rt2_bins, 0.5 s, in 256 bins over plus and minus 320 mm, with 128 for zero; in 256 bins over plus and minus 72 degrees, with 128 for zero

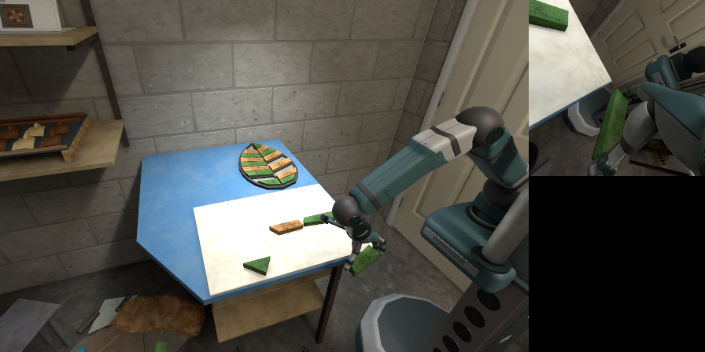R 96 444 62, -23 3 -97, 23 -97 -8, 96, tips 16 -24 116, 21 118 117, 4 117 119. Base. Camera -312 919 711, 79 -28 -54, -32 -95 2

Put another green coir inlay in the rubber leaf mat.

0 128 128 128 128 128 128 0 128 128 128 128 128 128 128 128 128 162 128 128
